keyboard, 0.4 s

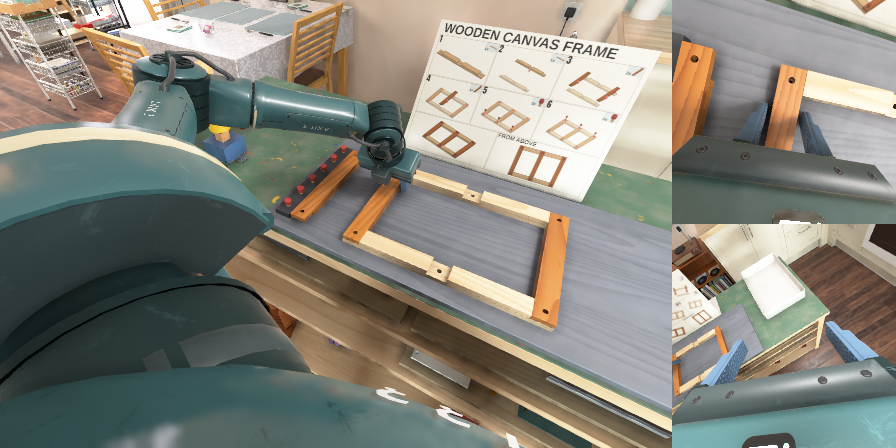R 487 50 -128, 57 65 51, 63 6 -78, 110. L 125 448 566, 24 88 41, 86 0 -50, 46. Base. Head 51 46. Camera 1336, 0 72 70, 100 0 0

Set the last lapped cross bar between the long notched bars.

L> a6 r34 w3
